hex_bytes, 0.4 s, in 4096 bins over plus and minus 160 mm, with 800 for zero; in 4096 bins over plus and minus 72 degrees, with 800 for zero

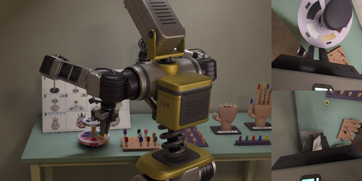R 58 542 1810, 0 100 0, 41 0 -91, 24. L -125 691 1506, -14 98 12, 63 0 78, 16. Base. Camera 774, 1 31 95, 100 -3 0

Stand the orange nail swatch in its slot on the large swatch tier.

800800800800800800C898008028027F57FB7FFD18800800800
